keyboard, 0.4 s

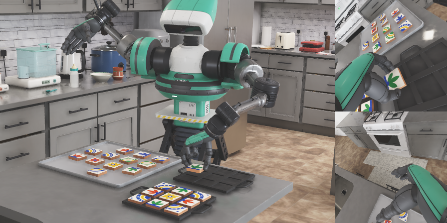R -344 213 2122, -10 59 -80, -89 31 34, 96, tips 15 -12 123, 21 106 124, 4 106 125, -13 107 122, -28 104 102. L 114 571 1770, -2 100 1, 86 2 -50, 46, tips 15 -17 124, 24 -78 125, 6 -78 125, -11 -42 56, -22 -42 51. Base. Camera 632, 1 21 98, 100 -3 0

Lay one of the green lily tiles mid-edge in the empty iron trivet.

L> d14 f9 s14 e3 x15
